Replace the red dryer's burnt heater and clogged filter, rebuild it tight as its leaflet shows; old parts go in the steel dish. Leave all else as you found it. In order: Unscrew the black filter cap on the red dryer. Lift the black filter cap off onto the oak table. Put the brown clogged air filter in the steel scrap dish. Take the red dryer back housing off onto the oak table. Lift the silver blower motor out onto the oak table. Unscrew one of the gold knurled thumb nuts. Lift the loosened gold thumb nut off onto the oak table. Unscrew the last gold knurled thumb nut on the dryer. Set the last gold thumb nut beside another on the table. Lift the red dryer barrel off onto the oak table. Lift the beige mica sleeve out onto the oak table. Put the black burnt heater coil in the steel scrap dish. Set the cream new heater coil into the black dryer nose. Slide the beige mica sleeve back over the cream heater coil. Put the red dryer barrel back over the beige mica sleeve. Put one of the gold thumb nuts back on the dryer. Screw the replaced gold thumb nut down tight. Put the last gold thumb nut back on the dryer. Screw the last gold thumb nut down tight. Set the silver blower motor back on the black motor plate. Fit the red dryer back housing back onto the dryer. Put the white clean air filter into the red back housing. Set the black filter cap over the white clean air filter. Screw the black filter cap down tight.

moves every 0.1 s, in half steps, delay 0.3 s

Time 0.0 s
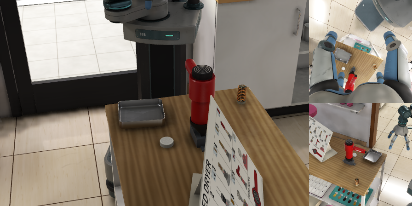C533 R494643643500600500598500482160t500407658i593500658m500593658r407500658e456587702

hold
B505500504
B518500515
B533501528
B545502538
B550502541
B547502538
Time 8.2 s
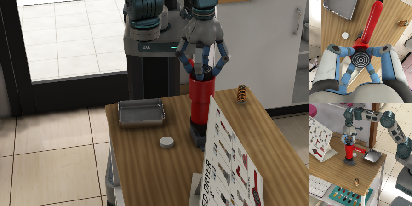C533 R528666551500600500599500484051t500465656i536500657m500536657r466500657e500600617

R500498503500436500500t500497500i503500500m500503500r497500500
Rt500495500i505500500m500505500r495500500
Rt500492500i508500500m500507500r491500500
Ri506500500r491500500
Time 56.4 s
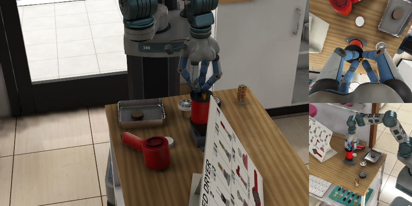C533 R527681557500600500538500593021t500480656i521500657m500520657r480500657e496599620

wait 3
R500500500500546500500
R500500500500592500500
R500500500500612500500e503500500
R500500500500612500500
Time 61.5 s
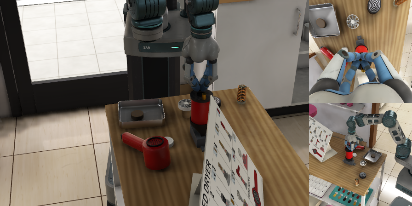C533 R527681557500600500584500445006t500487656i512500657m500512657r487500657e500597621

R500498500500386500500
R500498500500386500500
R500498500500388500500
R500498500500388500500
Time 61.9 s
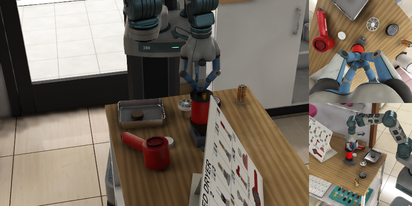C533 R527681557500600500599500514006t500488656i512500657m500512657r487500657e498598621

R500498500500388500500
R500498500500388500500
R500498500500396500500
R500494500499434499500
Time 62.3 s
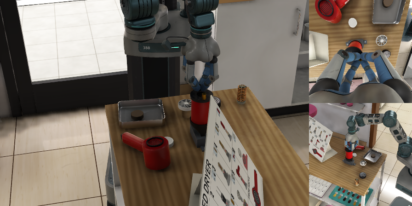C533 R527681557500600500547500588006t500488656i512500657m500512657r487500657e497599620

R500494500499474499500
R500496500
R500498500
hold
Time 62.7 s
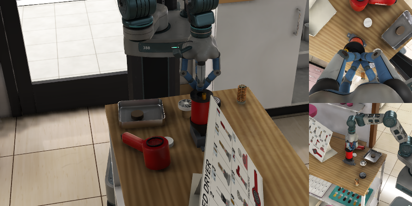C533 R527681557500600500499500600006t500488656i512500657m500512657r487500657e496600620

hold
R500490500
R503480500500504500500
R514472498500524500500
R531472496501550501500
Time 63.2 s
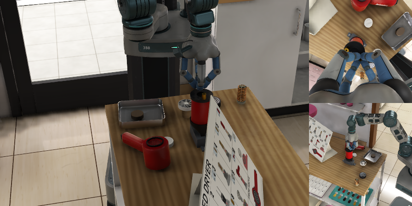C533 R527680557501600500498500600006t500488656i512500657m500512657r487500657e496600620

R554484488501576501500e537514484
R573500484500594500500e552520477
R578518485500602500500e559524475
R578532485500604500500
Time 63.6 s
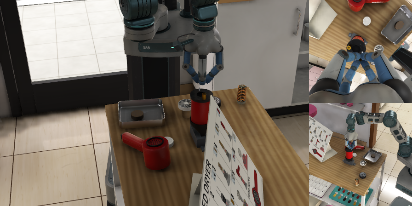C533 R530675556500600500517500599006t500488656i512500657m500512657r487500657e498599620

R570544487500604500500
R560554488499604501500
R548566491499604501500t500516490r527500480
R539574492499604499500
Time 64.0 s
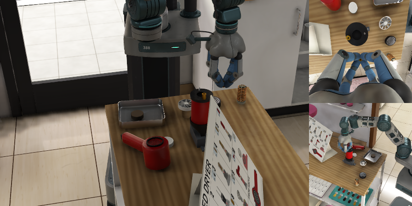C533 R546678553500600500578500563006t500488656i512500657m500512657r487500657e510604615

R523580495499604499500
R513582496499596499500
R507590499500560500500
R501596499500522500500
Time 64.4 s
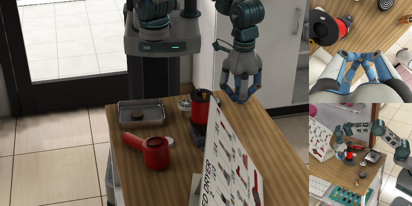C533 R558694551500600500598500482006t500488656i512500657m500512657r487500656e522612610

R499588501
R499570501499500499500
R500546500
R500526500t500512494i479500487m500478486r521500487
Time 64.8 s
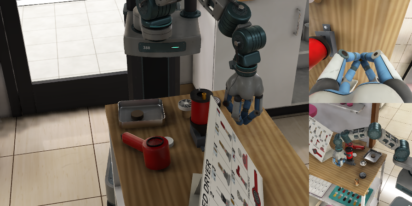C533 R559711551500600501585501448006t500488656i512500657m500512657r487500656e525617607

R500510500t500504498i492500496m500492496r507500496
Rt500499500i501500500m500501500r499500500
Rt500497500i503500500m500503500r497500500
Rt500495500i505500500m500505500r496500500
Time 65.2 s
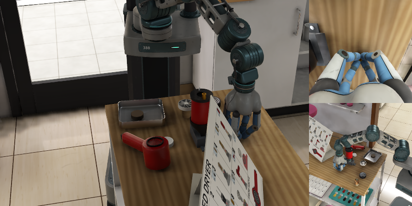C533 R559722551500600500585500448006t500487656i512500657m500512657r487500656e526622604

Rt500492500i508500499m500508499r493500500
Rt500494501i507500500m500507500
Rt500497501i504500500m500504500r496500501
hold
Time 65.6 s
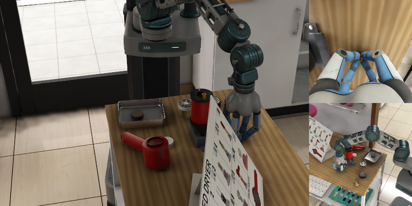C533 R559722551500600500585500448015t500483656i517500657m500517658r483500657e526622604

hold
R500486500
R500468500t500496500i504500500m500504500r496500500
R499440501
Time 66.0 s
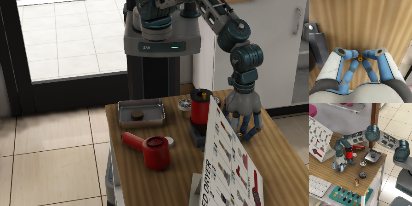C533 R559722551500600500585500448025t500478657i522500657m500522657r478500657e526622604

R499418501
R499410499500506500500
R499414499500518500500
R497428500501552501500
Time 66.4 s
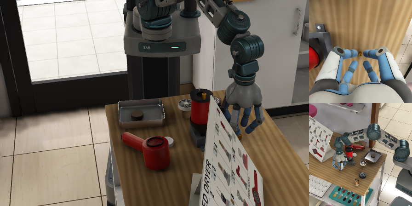C533 R559713551500600500585500448031t500475657i525500657m500525657r475500657e525619606

R496440498501586501500
R493446498500602500500
R487448498500604500500
R482450498500606500500
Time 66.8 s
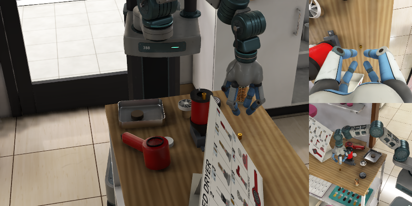C533 R558696551500600500569500427033t500474657i526500657m500526657r474500658e523612610

R477452496500606500500
R473454495500606500500
R469456493501606499500
R463460493501606499500
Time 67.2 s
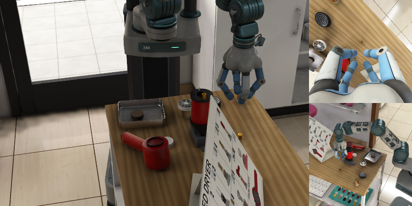C533 R556685550500600499498499400033t500474657i526500657m500526657r474500658e523607613

R459464494500604500500e481490504
R455470493501604501500e480492502
R451476491501606501500
R449482490500606500500
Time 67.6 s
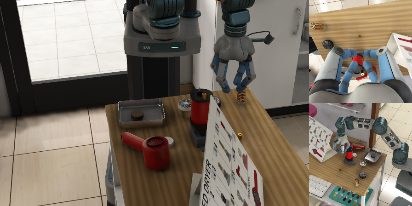C533 R549676549501600500428500430033t500474657i526500657m500526657r474500658e520604615

R448490491500606500500
R448500491500604500500
R454510491500598500500
R468518495500572500500
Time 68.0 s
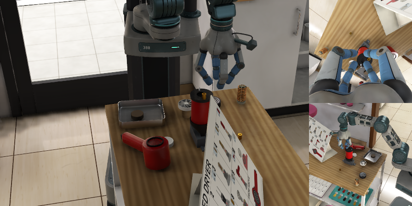C533 R538671547500600500400500501033t500474657i526500657m500526657r474500658e516602615

R485520498500540500500
R497514500500516500500
hold
R500500500
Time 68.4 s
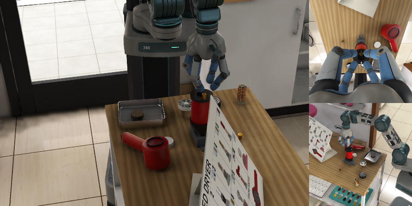C533 R530675545501600500420501560033t500474657i526500657m500526657r474500658e513602615

R500500500499500501500
hold
hold
hold
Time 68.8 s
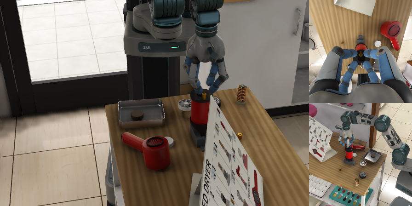C533 R530675545501600500421500562033t500474657i526500657m500526657r474500658e514602615

R499514499t500504500i496500500m500496500r504500500
R499528499t500504499i494500498m500493498r507500498
R500532500t500504500i496500500m500496500r504500500
R500526500500500500500t500504500i496500500m500496500r504500500
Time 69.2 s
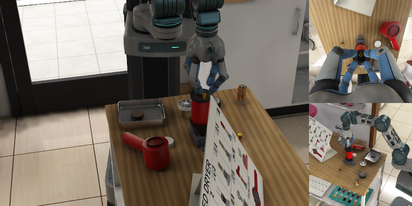C533 R530675545500600499421501562032t500474657i526500657m500526657r474500658e514602616

R499516501t500504501i497500501m500497501r503500501
Rt500505500i496500500m500496500r504500500
Rt500505500i496500500m500496500r505500500
Rt500506500i496500500m500495500r505500500
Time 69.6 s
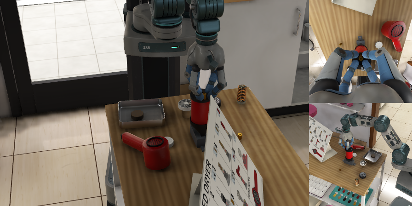C533 R530682545500600500421500562021t500480657i520500657m500520657r480500657e514603615

Rt500505500i496500500m500496500r505500500
Rt500501500i496500500m500495500r505500500
R500500500500492500500t500504498i496500498m500495498r505500498
R500500500500454500500t500512494i485500492m500484491r515500491
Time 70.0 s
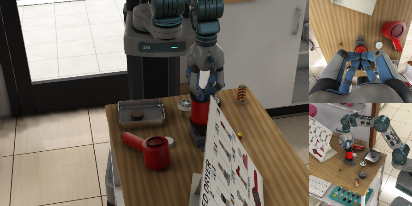C533 R530682545500600500421500562010t500486658i516500657m500515658r485500658e514603614

R500500500500412500500t500519489i475500484m500474483r525500483
R500500500500392500500t500520487i472500481m500471480r528500480
R499498499500388500500t500519488r527500482
R499498499500388500500r526500482
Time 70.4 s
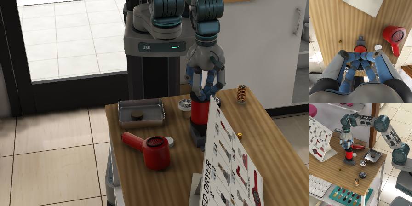C533 R530682545500600500409500543007t500487658i514500657m500514658r487500657e514603614

R499498499500386500500t500518489i474500482
R500498500500386500500
R500498500501388499500
R501498499501388499500
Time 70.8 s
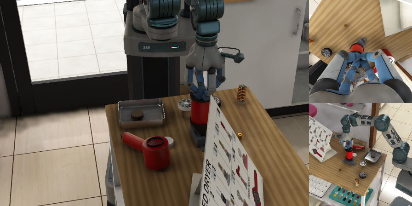C533 R530682545500600500407500463006t500488657i513500656m500513657r488500657e512603614

R501498499500386500500
R501498499500386500500
R501498499500388500500
R501498499500388500500
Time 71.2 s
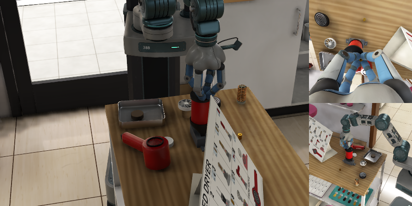C533 R530682545500600500465500406006t500488657i513500656m500513657r488500657e509603613

R501498499499386499500
R501498499500386500500
R501498499500388500500
R503498500500388500500
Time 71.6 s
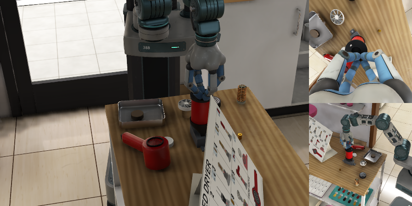C533 R529682545500600500546500411006t500488657i513500656m500513657r488500657e507603612

R503498500500386500500
R503498500500386500500
R503498500500388500500
R501498501500388500500
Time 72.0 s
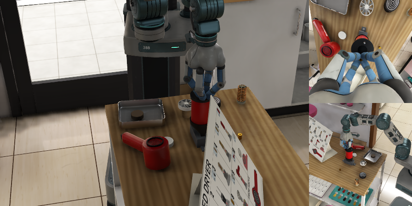C533 R529682545500600500597500474006t500488657i513500656m500513657r488500657e505604612

R501498501500386500500t500514492i480500488m500479486r520500487
R501498501500386500500t500505497i493500496m500492496r507500496
R501498501500394500500t500499500i501500500m500501500r499500500
R501498501500434500500t500497500i503500500m500503500r497500500
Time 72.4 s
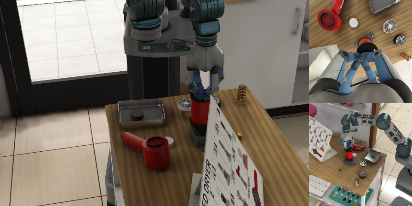C533 R530682545500600500584500554006t500488657i513500656m500513657r488500657e503605611

R501498501500476500500t500496500i504500500m500505500r495500500
Rt500493500i507500500m500506500r493500500
Rt500494500
Rt500497500i502500500r497500500
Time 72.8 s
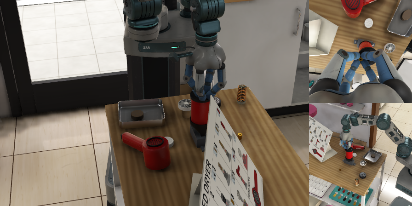C533 R530682545500600500538500592012t500485657i516500657m500516657r485500657e502606611

Rm500501500
R497500500
R496500498
hold
hold
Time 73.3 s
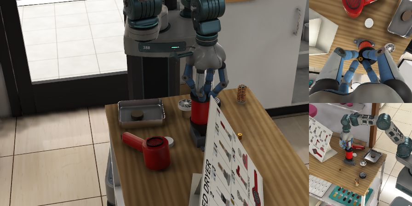C533 R530682545500600500538500593023t500479657i521500657m500521657r479500657e502606611

Ri500500501
hold
R500500500500524500500
R500500500500568500500
R501500501500602500500
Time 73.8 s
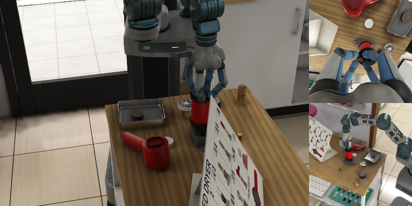C533 R529682545500600500538500593023t500479657i521500657m500521657r479500657e502606611

R500500500500612500500e503500500
R500500500500612500500
R499500499500612500500
R501500501500612500500
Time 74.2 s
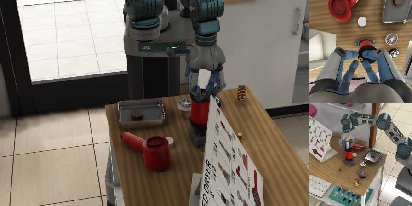C533 R529682545500600500573500568023t500479657i521500658m500521657r479500657e502605611

R501500501500614500500
R499500501500614500500
R500500500501612499500
R500500500501612499500
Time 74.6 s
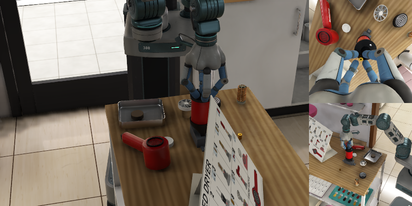C533 R530682545500600500600500492023t500479657i521500658m500521657r479500657e504605612

R499498499500612500500
R500498500500612500500
R500500500500612500500
R500500500500614500500
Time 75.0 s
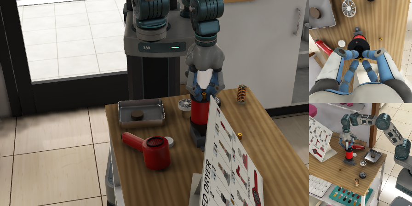C533 R529682545500600500553500415023t500479657i521500658m500521657r479500657e506604612

R500500500500614500500
R500500500500612500500
R500500500500612500500
R500500500500612500500
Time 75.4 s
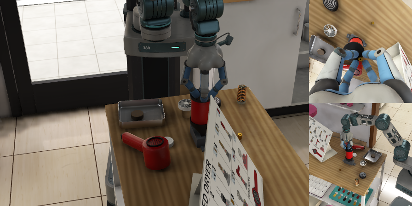C533 R529682545500600500483500402023t500479657i521500658m500521657r479500657e508603613

R500500500500612500500
R500500500500612500500
R500500500500612500500
R500500500500612500500t500504500i495500500m500495500r504500500
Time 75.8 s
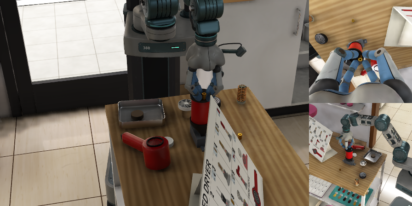C533 R530682545500600500410500455023t500479657i521500658m500521657r479500657e511603613

R500500500500614500500
R500500500500588500500t500505500i494500500m500495500
R500498500500544500500t500505500i494500500m500495500r504500500
R499498501t500505500i494500499m500495500r504500500
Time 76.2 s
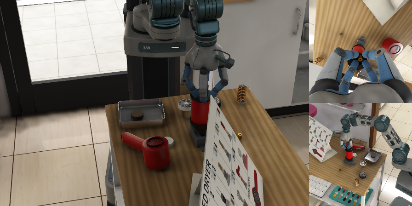C533 R530682545500600500403500526021t500480657i520500658m500520657r480500657e513603614

Rt500505500i494500500m500495500r504500501
Rt500503498i494500497m500495497r504500498
Rt500510494i483500490m500484490r515500491
R500502500501492501500t500516489i474500482m500474483r525500483
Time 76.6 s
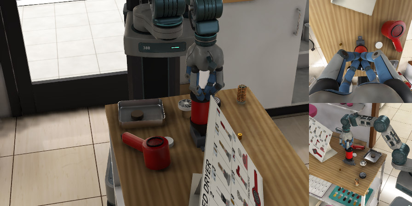C533 R529682545501600500422501562010t500486658i513500658m500515658r484500657e514603614

R500500500500454500500t500513492i479500486m500480487r519500488
R500498500500412500500t500512493m500480488
R500498500500390500500t500513493i478500486m500479487r520500488
R500498500500388500500t500515492i475500484m500476485r523500486
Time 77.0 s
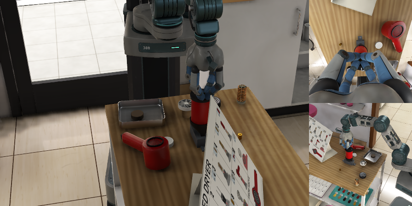C533 R529682545500600500420500560006t500487657i512500657m500513657r486500657e514603614

R499498501499388499500t500517490i473500481m500474482r526500483
R499498501500386500500i472500481m500473482
R499498501500386500500
R499498501500388500500
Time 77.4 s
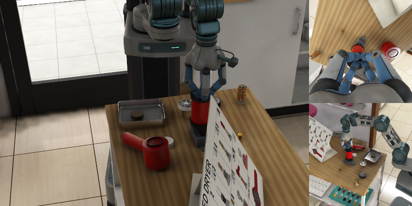C533 R530682545500600500402500483006t500488656i511500657m500512657r486500656e512603614

R499498501500388500500
R497498500500388500500
R497498500501388499500
R497498500500388500500
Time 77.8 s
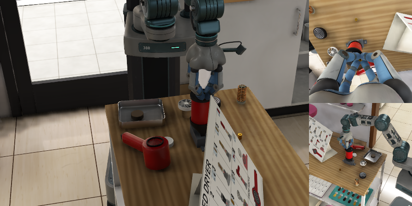C533 R530682545500600499438500421006t500488656i511500657m500512657r487500656e510603613

R497498500500388500500
R496498498500388500500
R497498497500388500500
R497498497500388500500
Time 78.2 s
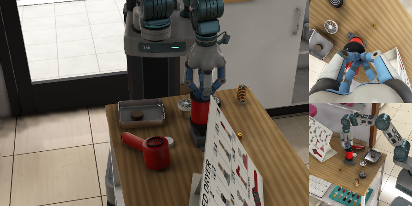C533 R530682545500600500527500404006t500488656i511500657m500512657r487500656e507603613

R497498497500386500500
R497498497500386500500
R497498497499388499500
R499498499499388499500
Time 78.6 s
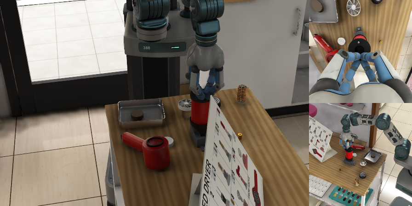C533 R530682545500600500589500455006t500488656i512500657m500512657r487500656e505604612

R500498497497388500500
R500498497499388501500t500513493i478500486m500479487r520500487
R500498497500388500500t500504498i492500496m500493496r507500496
R500498497500394500500t500499500i501500500m500501500r499500500
